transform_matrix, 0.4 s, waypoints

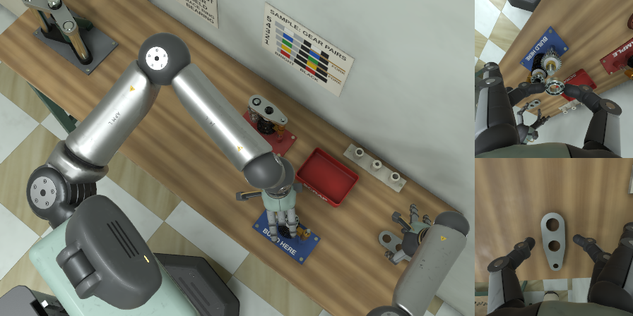R 654 -306 40, -5 24 -97, 98 21 0, 63, tips 0 -41 145, 23 102 129, 0 40 147, -23 102 129. L 452 -43 190, 10 -7 -99, 59 81 0, 26, tips 0 24 128, 23 -89 140, 0 -20 130, -23 -78 145. Base. Camera 154 -229 1448, 22 26 -94, 76 -65 0
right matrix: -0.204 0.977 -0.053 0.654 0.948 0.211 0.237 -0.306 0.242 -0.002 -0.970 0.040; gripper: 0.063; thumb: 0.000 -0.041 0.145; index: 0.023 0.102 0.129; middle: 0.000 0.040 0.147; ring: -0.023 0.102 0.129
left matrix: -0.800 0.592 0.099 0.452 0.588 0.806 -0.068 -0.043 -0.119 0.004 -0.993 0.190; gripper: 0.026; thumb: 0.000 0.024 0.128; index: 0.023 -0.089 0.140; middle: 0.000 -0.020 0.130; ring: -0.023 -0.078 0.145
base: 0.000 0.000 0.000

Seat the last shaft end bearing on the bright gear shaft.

right matrix: -0.204 0.977 -0.053 0.655 0.948 0.211 0.236 -0.305 0.242 -0.002 -0.970 0.039; gripper: 0.064; ring: -0.023 0.102 0.130
left matrix: -0.756 0.648 0.089 0.445 0.643 0.762 -0.078 -0.050 -0.118 -0.002 -0.993 0.167; gripper: 0.011; thumb: 0.000 0.015 0.125; middle: 0.000 -0.005 0.123
